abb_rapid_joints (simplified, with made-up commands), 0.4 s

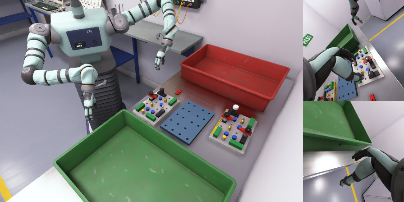R joints 77 29 -63 91 77 -122 136, 570 -45 118, 0 0 -100, 92 -40 0, 72, tips 13 -4 105, 20 79 106, 5 82 105. L joints 50 115 -51 116 146 -48 -32, 424 379 218, 0 0 -100, -67 74 0, 50, tips 13 -8 104, 20 -70 105, 5 -71 105. Torso joints 201. Base. Camera 1290 36 783, -71 23 -67, 33 94 -3
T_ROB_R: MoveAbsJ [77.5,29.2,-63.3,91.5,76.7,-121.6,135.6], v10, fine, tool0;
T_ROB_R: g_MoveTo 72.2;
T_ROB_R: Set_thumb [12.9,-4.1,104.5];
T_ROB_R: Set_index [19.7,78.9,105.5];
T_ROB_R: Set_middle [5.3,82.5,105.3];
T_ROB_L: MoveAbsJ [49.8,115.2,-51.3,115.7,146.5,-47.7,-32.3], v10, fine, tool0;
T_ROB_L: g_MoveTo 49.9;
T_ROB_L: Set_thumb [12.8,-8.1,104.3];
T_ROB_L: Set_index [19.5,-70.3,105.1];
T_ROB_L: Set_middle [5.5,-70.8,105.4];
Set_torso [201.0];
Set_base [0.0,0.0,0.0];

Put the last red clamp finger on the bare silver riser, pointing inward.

T_ROB_R: MoveAbsJ [80.1,22.4,-64.7,95.0,77.9,-123.1,133.6], v300, fine, tool0;
T_ROB_R: g_MoveTo 38.9;
T_ROB_R: Set_thumb [12.9,14.4,104.6];
T_ROB_R: Set_index [19.7,64.5,105.6];
T_ROB_R: Set_middle [5.3,64.0,105.3];
T_ROB_L: g_MoveTo 50.1;
T_ROB_L: Set_thumb [12.9,-7.9,104.3];
T_ROB_L: Set_index [19.5,-70.5,105.1];
T_ROB_L: Set_middle [5.5,-71.0,105.4];
Set_base [0.0,-0.1,0.0];
